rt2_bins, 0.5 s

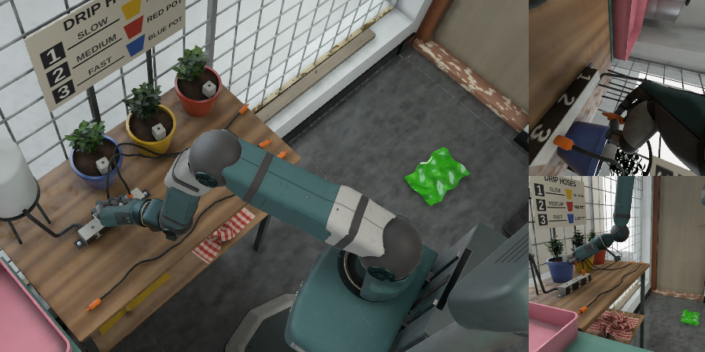R 669 91 112, 72 -43 -55, 52 85 1, 0, tips 18 34 106, 18 56 108, 5 37 70. Camera 143 500 1487, 16 -45 -88, -84 -54 12

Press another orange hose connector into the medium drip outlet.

0 131 126 110 126 120 128 255 128 128 128 128 128 128 128 128 128
